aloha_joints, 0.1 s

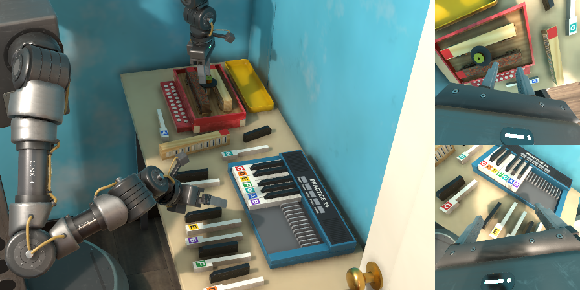R joints -28 39 25 133 -51 -34 -144, 397 -399 115, 75 18 -63, 49 -79 36, 110. L joints 94 6 -107 75 -73 3 -59, 594 70 162, 9 -1 -100, -63 -78 -5, 38. Torso joints 756. Base. Camera -70 -1461 1223, 33 71 -62, 92 -40 4
[1.645, 0.100, -1.865, 1.312, -1.270, 0.060, -1.026, 0.34, -0.480, 0.683, 0.437, 2.317, -0.898, -0.586, -2.505, 1.00, 0.756, 0.000, 0.000, 0.000]

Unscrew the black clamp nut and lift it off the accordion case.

[1.671, 0.077, -2.008, 1.107, -1.213, 0.252, -1.094, 0.34, -0.481, 0.679, 0.437, 2.314, -0.896, -0.585, -2.512, 1.00, 0.757, 0.000, 0.000, 0.000]
